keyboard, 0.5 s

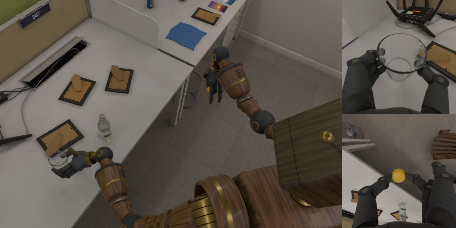R 295 1050 894, 0 100 0, 28 0 -96, 24, tips 0 -22 144, 23 78 146, 0 19 146, -23 78 146. L -397 1205 522, -89 46 -1, 6 14 99, 67, tips 0 45 145, 23 -39 146, 0 -39 146, -23 -38 147. Camera 2086, 8 82 57, 100 -9 0

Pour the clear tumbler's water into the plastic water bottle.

R> a4 r1 w1 x15 L> a55 f62 s45 i7 q10 x15
